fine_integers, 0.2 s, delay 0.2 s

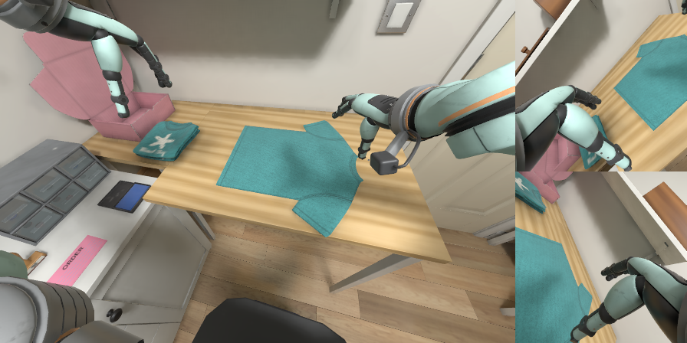R 491 -68 225, 37 4 -93, 79 52 34, 81, tips 13 -10 103, 18 89 104, 3 90 105. L 390 271 325, 0 0 -100, -100 0 0, 81, tips 13 10 103, 18 -89 104, 3 -90 105. Base. Camera 177 24 443, 62 21 -76, 26 -96 -5
49123,-6789,22503,13705,24536,3204,8060,1270,-1046,10326,1778,8913,10422,343,8973,10523,38966,27085,32510,22203,-22182,0,8060,1269,1033,10331,1783,-8904,10426,346,-8953,10525,0,0,0

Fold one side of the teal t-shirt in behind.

45088,-9547,17888,19106,24371,705,8060,1258,-1031,10331,1784,8896,10429,337,8961,10529,38918,27091,32527,22204,-22181,4,8060,1269,1033,10331,1783,-8904,10426,346,-8953,10525,-1,-4,0
